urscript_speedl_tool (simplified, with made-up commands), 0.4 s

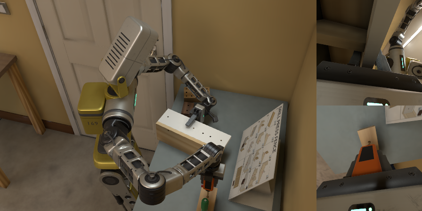R 144 1249 739, 0 100 0, 95 0 -30, 42. L 80 1319 1095, -59 -1 -81, 1 -100 0, 36. Base. Camera 1445, -4 73 69, 100 5 0

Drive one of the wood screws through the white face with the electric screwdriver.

right: speedl(in_tool([0.000, -0.001, -0.150, 0.00, 0.00, 0.00]), a=5)
right: rq_move(181)
left: speedl(in_tool([0.001, 0.000, -0.206, 0.00, 0.00, 0.00]), a=5)
left: rq_move(172)
set_base([0.000, 0.000, 0.000])
